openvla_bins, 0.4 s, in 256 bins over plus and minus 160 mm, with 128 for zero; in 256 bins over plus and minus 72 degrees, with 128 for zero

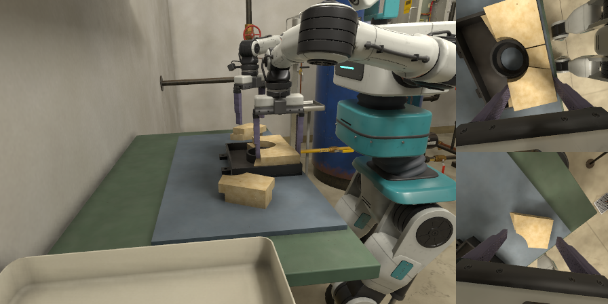R 90 -134 1177, 4 94 32, 71 -26 65, 122. L 144 2 865, 5 94 33, 100 -3 -4, 104. Base. Camera 356, -4 -94 -33

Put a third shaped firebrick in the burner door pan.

128 128 128 128 128 128 243 128 133 130 128 128 128 186 128 128 128
